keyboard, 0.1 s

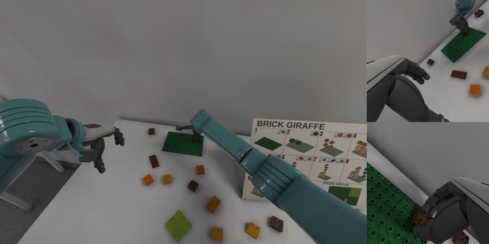R 68 542 497, -1 100 0, 18 0 98, 29, tips 15 24 124, 20 68 126, 4 68 125. L -211 358 256, -1 100 -4, -18 -4 -98, 83, tips 15 2 124, 21 -95 126, 4 -96 125. Base. Head 2 42. Camera 572, 0 67 74, 100 0 0

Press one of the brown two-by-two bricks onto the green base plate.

R> r1 z3 thumb 0 -1 0 middle 0 1 0 L> d18 s5 e4 x11 thumb 0 3 0 index 0 -4 0 middle 0 -6 0
